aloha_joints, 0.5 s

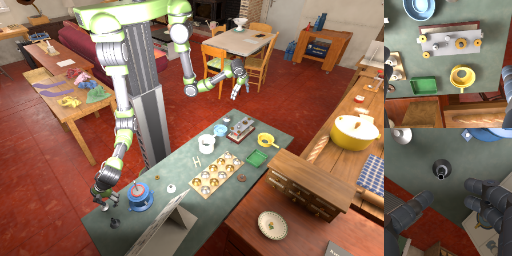R joints 42 10 87 -40 -95 -95, 369 -576 947, 1 0 -100, 66 75 1, 35, tips 0 -26 144, 12 27 146, -12 27 146. L joints 33 2 126 -29 -97 -144, 385 477 1110, 0 0 -100, 17 99 0, 126, tips 0 75 145, 12 -74 147, -12 -74 147. Torso joints 785. Base. Camera 1036 -610 1875, -55 51 -66, 70 71 -3
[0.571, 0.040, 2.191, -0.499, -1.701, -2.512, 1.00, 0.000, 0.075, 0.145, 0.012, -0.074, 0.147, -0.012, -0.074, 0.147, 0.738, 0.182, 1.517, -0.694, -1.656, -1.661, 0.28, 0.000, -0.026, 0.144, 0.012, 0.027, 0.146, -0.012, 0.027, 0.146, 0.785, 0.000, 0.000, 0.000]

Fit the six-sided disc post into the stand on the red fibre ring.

[0.572, 0.040, 2.191, -0.499, -1.701, -2.512, 1.00, 0.000, 0.075, 0.145, 0.012, -0.074, 0.147, -0.012, -0.074, 0.147, 0.767, 0.309, 1.082, -0.684, -1.547, -1.305, 0.25, 0.000, -0.026, 0.145, 0.012, 0.025, 0.146, -0.012, 0.025, 0.146, 0.785, 0.000, 0.000, 0.000]
